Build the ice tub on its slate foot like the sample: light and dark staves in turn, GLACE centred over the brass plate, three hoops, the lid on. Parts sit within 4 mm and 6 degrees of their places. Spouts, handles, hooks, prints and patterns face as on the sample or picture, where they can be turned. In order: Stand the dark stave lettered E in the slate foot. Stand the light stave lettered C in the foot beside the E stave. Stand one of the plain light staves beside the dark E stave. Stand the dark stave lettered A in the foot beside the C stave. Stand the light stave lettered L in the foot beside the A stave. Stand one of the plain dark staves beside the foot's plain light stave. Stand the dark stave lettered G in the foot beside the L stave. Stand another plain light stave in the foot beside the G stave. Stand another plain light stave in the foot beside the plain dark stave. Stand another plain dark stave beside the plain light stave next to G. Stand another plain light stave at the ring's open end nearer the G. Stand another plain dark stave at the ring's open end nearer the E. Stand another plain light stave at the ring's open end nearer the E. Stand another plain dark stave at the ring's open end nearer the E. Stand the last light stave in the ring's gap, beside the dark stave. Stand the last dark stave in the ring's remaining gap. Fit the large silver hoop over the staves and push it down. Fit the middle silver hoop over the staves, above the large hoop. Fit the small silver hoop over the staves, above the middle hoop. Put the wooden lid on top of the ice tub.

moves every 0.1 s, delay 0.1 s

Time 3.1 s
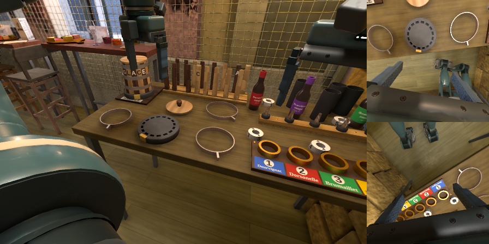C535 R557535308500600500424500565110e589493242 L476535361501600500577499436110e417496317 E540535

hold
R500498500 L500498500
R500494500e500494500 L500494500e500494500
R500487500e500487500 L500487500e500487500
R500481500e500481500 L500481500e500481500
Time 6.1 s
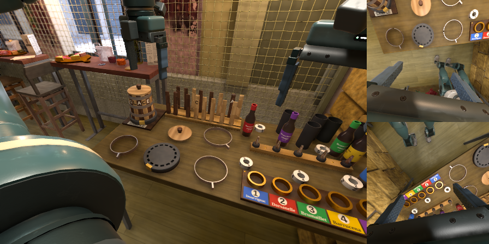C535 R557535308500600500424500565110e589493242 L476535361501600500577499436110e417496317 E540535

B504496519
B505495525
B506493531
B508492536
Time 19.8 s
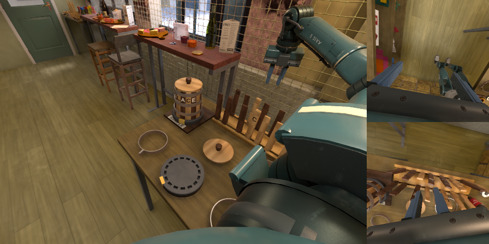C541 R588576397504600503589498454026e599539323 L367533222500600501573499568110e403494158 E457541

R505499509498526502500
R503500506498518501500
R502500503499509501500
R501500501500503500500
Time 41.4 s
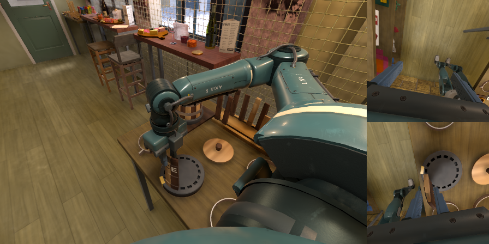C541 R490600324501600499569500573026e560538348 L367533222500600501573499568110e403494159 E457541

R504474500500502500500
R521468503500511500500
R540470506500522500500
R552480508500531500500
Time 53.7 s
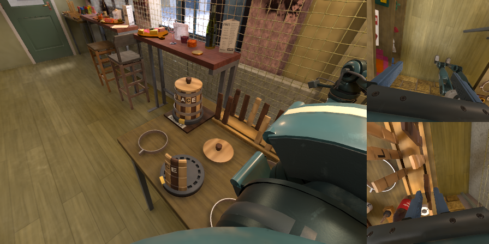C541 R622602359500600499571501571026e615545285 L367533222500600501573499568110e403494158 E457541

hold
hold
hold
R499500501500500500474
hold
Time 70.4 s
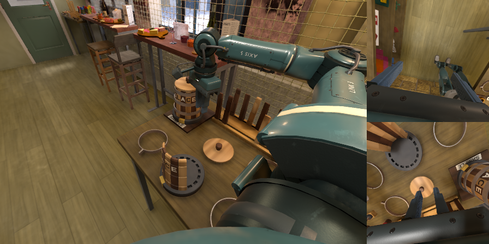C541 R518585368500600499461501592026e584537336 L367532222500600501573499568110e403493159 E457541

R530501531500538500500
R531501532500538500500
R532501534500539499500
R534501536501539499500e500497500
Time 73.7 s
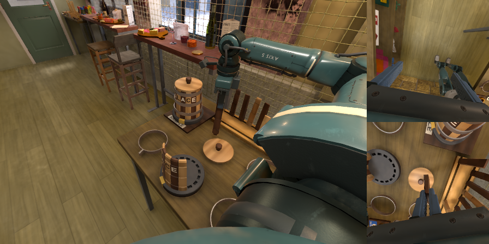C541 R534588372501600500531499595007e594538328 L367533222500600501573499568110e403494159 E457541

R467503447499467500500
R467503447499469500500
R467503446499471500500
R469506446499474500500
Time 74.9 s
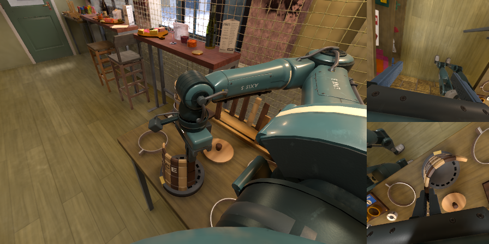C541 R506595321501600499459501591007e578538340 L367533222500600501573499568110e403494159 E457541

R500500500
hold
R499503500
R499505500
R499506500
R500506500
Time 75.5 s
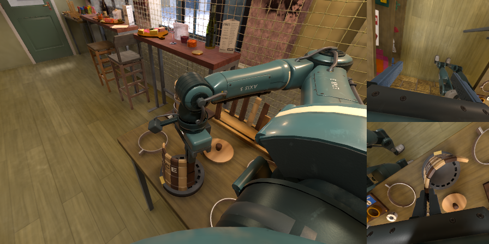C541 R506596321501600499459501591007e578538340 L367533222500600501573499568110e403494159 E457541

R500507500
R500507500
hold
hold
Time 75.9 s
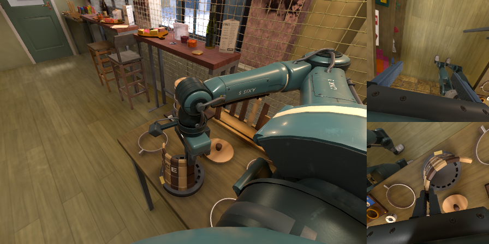C541 R506598321501600499459501591007e578539341 L367533222500600501573499568110e403494159 E457541

hold
R500506500
R500510500
hold
R500504501500500500519
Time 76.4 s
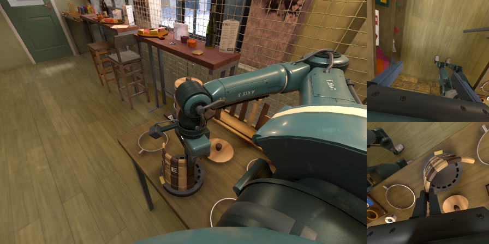C541 R506600321501600499459501591007e577539341 L367533222500600501573499568110e403494159 E457541

R500501500
R500498500
hold
hold
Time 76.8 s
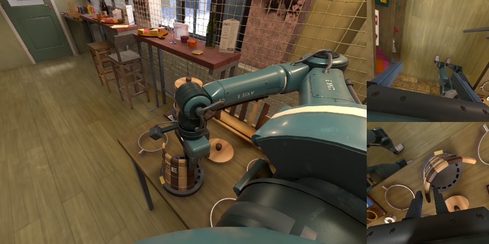C541 R506600321501600499459501591026e577539341 L367533222500600501573499568110e403494159 E457541

hold
R500488500
R503475502
R515468513500505500500
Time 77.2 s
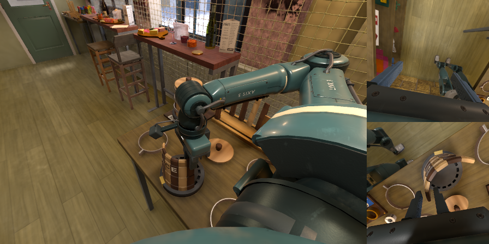C541 R506598321501600499460501591026e578539341 L367533222500600501573499568110e403494158 E457541

R529469524500510500500
R540478534500516500500
R546490539500520500500
R548498541500523500500
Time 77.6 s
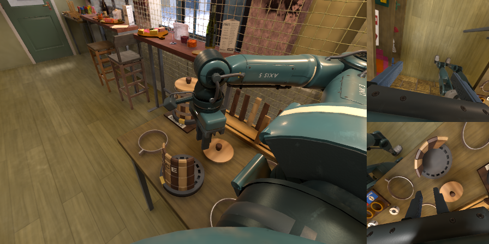C541 R517586331501600499473501596026e591537331 L367533222500600501573499568110e403494159 E457541

R549500542500526499500e527507465
R548501541500528499500e519507472
R548501542501529499500e514506478
R548502541501529499500
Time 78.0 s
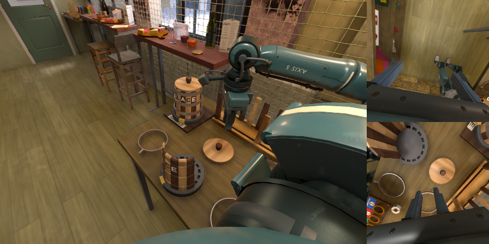C541 R537585348500600498510502599026e604540316 L367532222500600501573499568110e403494159 E457541

R548502541501529500500
R548501542501528500500
R547501542501528499500e500500500
R547502542500527499500e496501507
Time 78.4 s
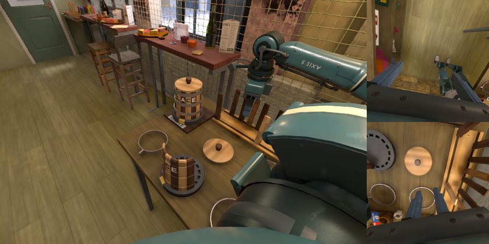C541 R558586366500600499550501587026e607540310 L367533222500600501573499568110e403494159 E457541

R547503542500524500500e494499511
R547508542501522500500e492498514
R544515540501519499500
R533523531501512499500
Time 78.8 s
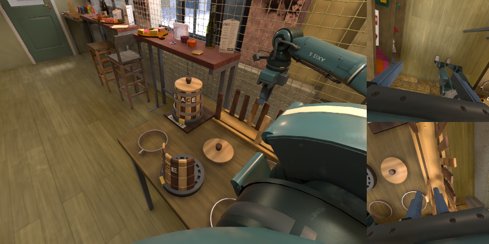C541 R579588383499600498578502563026e605540314 L367533222500600501573499568110e403494159 E457541

R520529520
R508529510
R501523504
R499513501
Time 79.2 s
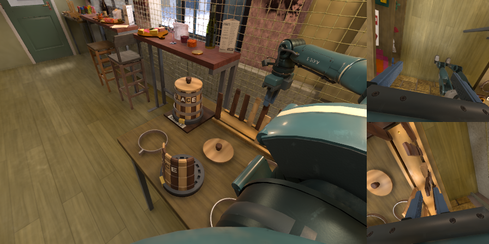C541 R589599392500600499584501554026e602539319 L367533222500600501573499568110e403494159 E457541

hold
hold
hold
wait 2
R499500500
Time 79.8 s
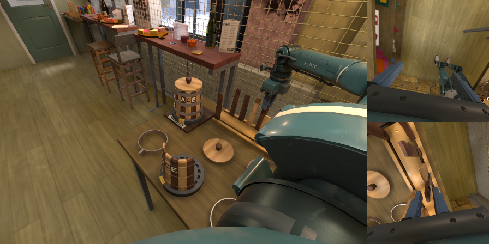C541 R589602392500600499584500554026e602539319 L367533222500600501573499568110e403494159 E457541

hold
hold
hold
R500500500500500500474
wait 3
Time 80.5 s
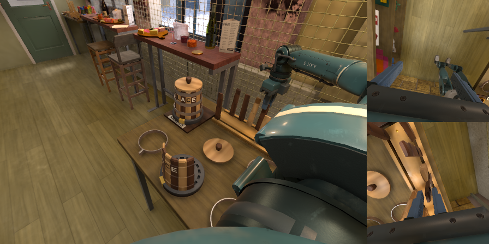C541 R589602392500600499584500554015e602539319 L367533222500600501573499568110e403494159 E457541

hold
hold
R500495500
R500485500
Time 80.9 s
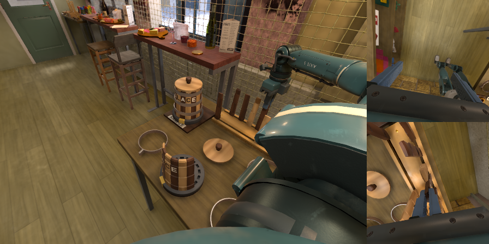C541 R589602392500600500584500554007e602539319 L367533222500600501573499568110e403494159 E457541

R494474496500499500500
R485466489500496500500
R473470480500489500500e505503490
R460483471500479500500e507505489
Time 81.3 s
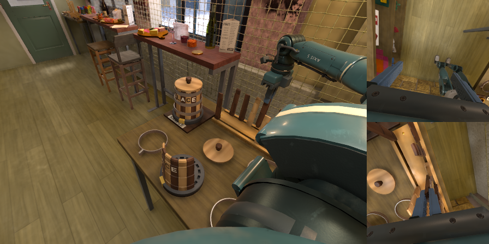C541 R586592390500600500583500556007e603539317 L367533222500600501573499568110e403494159 E457541

R451494465500471500500e507503489
R449499462499466500500e505501492
R450500462499464500500e502502496
R450501464499462500500
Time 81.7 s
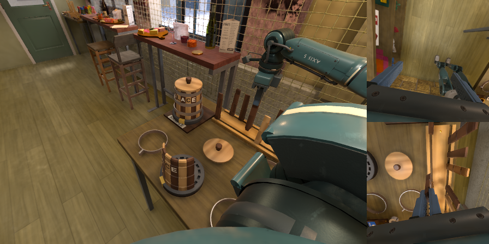C541 R567587376501600500555499583007e606540313 L367533222500600501573499568110e403494159 E457541

R452501465499461500500
R453501466499460501500
R453501466499460501500
R453501467499461500500
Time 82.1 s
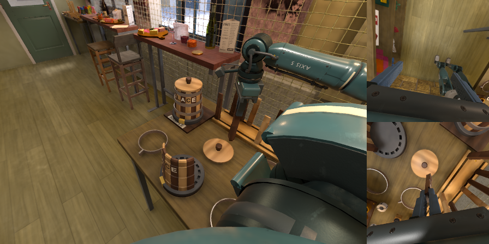C541 R546588361501600500501500600007e604540315 L367533222500600501573499568110e403494159 E457541

R453501467500461500500
R452500466500460500500
R450500467499462500500
R446501468499463500500
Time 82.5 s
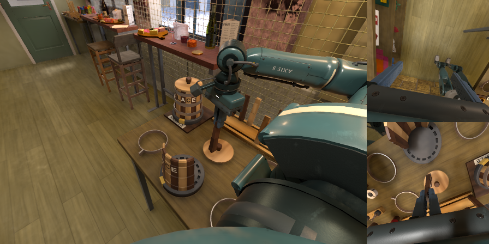C541 R526588347501600500446500584007e597538325 L367533222500600501573499568110e403494159 E457541

R444503479499465501500
R444506497499469501500e448494535 Le500500500
R449510509499478500500e450495529
R457512510500488500500e458497520
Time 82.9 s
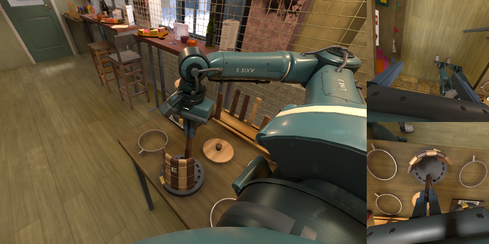C541 R503589339501600499411501546007e577537341 L367533222500600501573499568110e403494159 E457541

R467513505500496501500
R477511500
R486507497
hold
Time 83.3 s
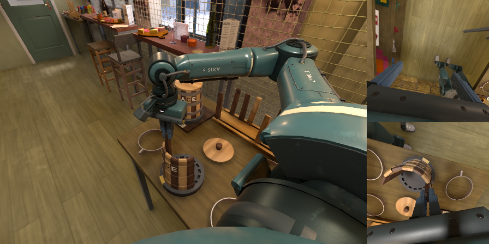C541 R488593341501600499407501536007e562535347 L367532222500600501573499568110e403493159 E457541

hold
R500500500500500500500
R500500500
R500501500
R500503500
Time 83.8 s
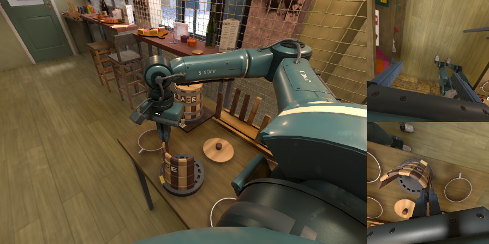C541 R486594340501600499407501536007e560536348 L367532222500600501573499568110e403493159 E457541

R500505499
R500506500
R500507500
R500507500
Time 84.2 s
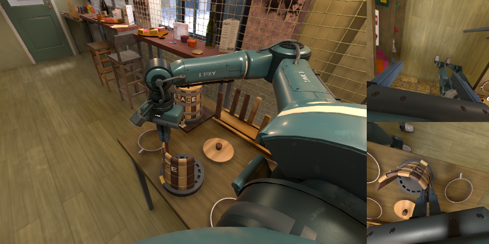C541 R486596340501600499407501536007e560536348 L367532222500600501573499568110e403493159 E457541

R500505500
R500504500
hold
hold
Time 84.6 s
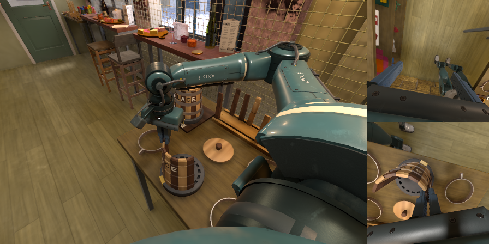C541 R486598340501600499407501536007e560537348 L367532222500600501573499568110e403493159 E457541

hold
R500506500
R500510500
R500509500
R500505500500500500519
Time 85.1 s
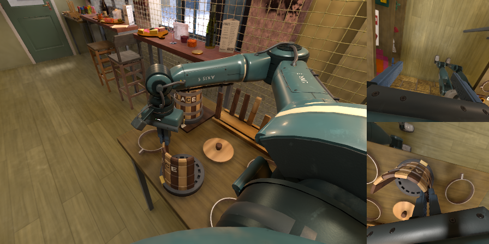C541 R486600340501600499407501536007e560538348 L367532222500600501573499568110e403493159 E457541

R500502500
R500499501
R500496500
hold
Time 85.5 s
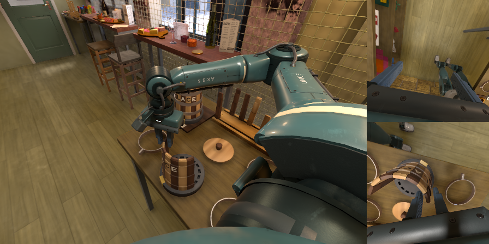C541 R487600340501600499407501536026e560538348 L367532222500600501573499568110e403493159 E457541

hold
hold
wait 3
R500488500
R504475501500501500500
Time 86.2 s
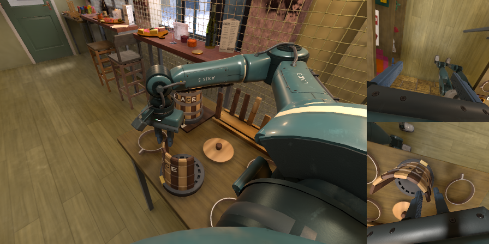C541 R487600340501600499407501536026e560538348 L367532222500600501573499568110e403493159 E457541

R521468502500507500500
R541469504500515500500
R555479505500523500500
R562491506500529499500
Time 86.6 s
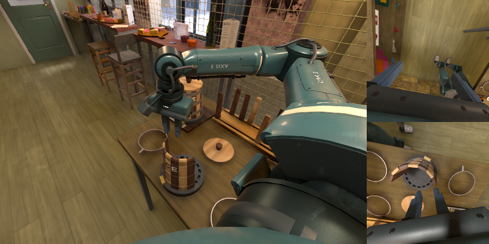C541 R495588341500600499411501546026e570535344 L367532222500600501573499568110e403493159 E457541

R565498507500534499500
R566500507500538500500
R564501506500539499500
R563502506500540499500
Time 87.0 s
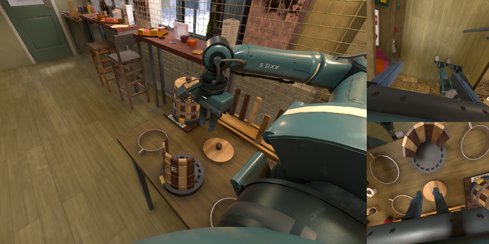C541 R522585344500600499443501582026e595538327 L367532222500600501573499568110e403493159 E457541

R563502506500540499500
R563501506500540500500e526509447
R565501506500540500500e521509448
R565502506500539500500
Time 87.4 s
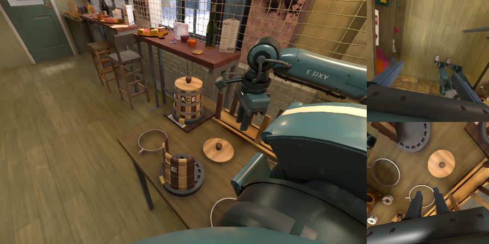C541 R549586346500600499499501600026e610542304 L367533222500600501573499568110e403494159 E457541

R565502506500538499500e511494459
R563502507500535499500
R564506507500531499500
R561512506500527500500
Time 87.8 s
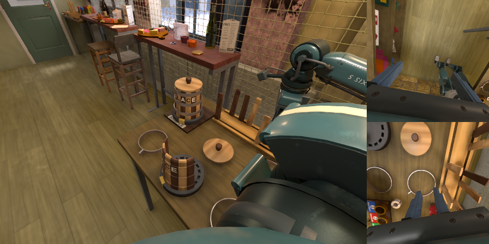C541 R577587349500600499553501585026e615541286 L367533222500600501573499568110e403494159 E457541

R547522504500517499500e501504486
R530529504500507499500
R514529503
R504524501
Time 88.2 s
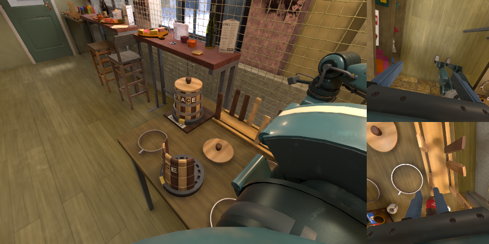C541 R597596350500600499574501567026e616542279 L367533222500600501573499568110e403494159 E457541

R499513500
R499504500
hold
hold
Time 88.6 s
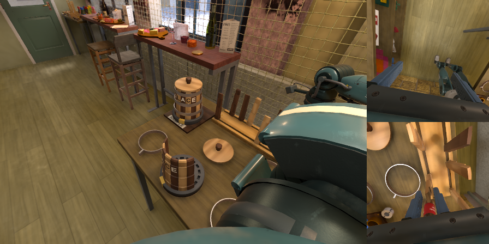C541 R599602351500600499574501567026e616543279 L367533222500600501573499568110e403494159 E457541

R500500500500500500474
hold
hold
hold
hold
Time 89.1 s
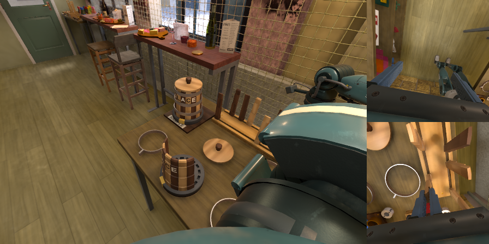C541 R599602351500600499574501567008e616543279 L367533222500600501573499568110e403494159 E457541

hold
R500495500
R499486500e500500500
R493475500500499500500e500498502
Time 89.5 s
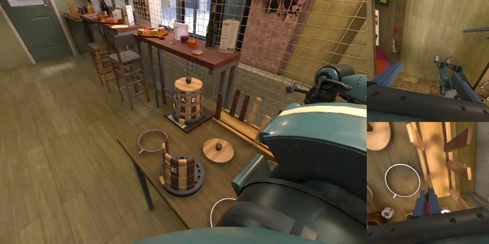C541 R599601351500600499574501567007e616543279 L367533222500600501573499568110e403494159 E457541

R483467499500497500500e500497504
R468470498500491500500
R452483497500483500500
R442495496500476500500
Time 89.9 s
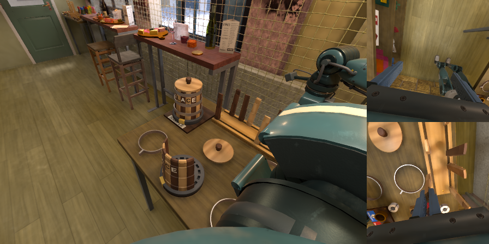C541 R591590350500600499570500572007e616542281 L367533222500600501573499568110e403494159 E457541

R439500495500472500500e494500530
R438502495499469500500e494502534
R439502496500467501500e488499541
R438501497500465501500e485497545
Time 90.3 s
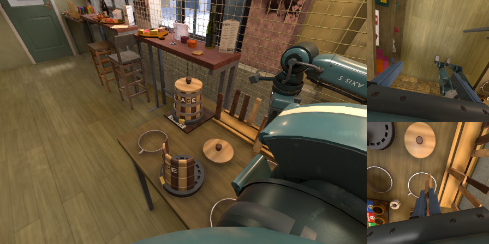C541 R566589348501600499536500593007e614541293 L367533222500600501573499568110e403494159 E457541

R439501497500464500500e480497548
R438501496500464500500
R439501497500465500500
R438502497499466501500
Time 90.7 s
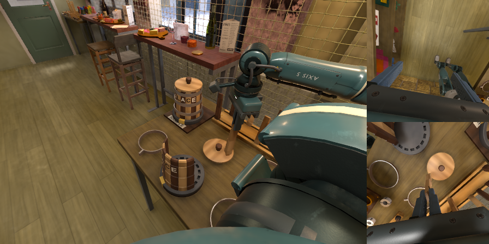C541 R540589347501600500484501599007e605539313 L367533222500600501573499568110e403494159 E457541

R439502497499469501500
R438503497500471501500
R440505498500475500500
R445508498500482500500
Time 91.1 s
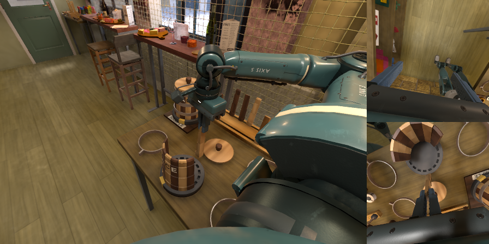C541 R513590346501600499440501580007e587538335 L367533222500600501573499568110e403494158 E457541

R455510498500491501500
R467510499
R476508499e477499510
R485505500
